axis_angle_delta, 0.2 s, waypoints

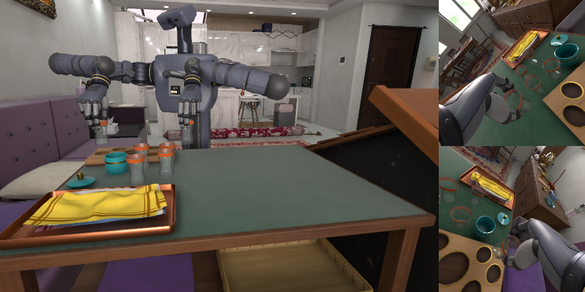R 507 -161 144, 0 0 -100, 99 13 0, 37, tips 16 18 125, 24 71 126, 7 70 125, -10 43 56, -22 42 51. L 433 122 145, 3 0 -100, -99 -14 -3, 37, tips 16 -18 125, 24 -71 126, 6 -70 125, -10 -43 56, -22 -42 51. Base. Camera 1235 387 286, -95 -17 -26, -18 98 0

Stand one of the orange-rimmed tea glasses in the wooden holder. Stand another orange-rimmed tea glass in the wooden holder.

right position: -1.3 -1.2 -0.1; rotation: -0.55 0.83 0.09 0.1; gripper: 2.2; thumb: 0.1 1.6 -0.3; index: -0.1 -0.7 -0.1; middle: 0.0 -0.7 -0.2; ring: 0.0 0.0 0.0; little: 0.1 -0.1 0.1
left position: -1.5 -3.0 -0.2; rotation: -0.06 0.04 -1.00 4.5; gripper: 2.3; thumb: 0.1 -1.6 -0.2; index: -0.1 0.8 -0.2; middle: 0.0 0.7 -0.2; ring: 0.0 0.0 0.0; little: 0.0 0.0 0.0
base: 0.0 0.0 0.0
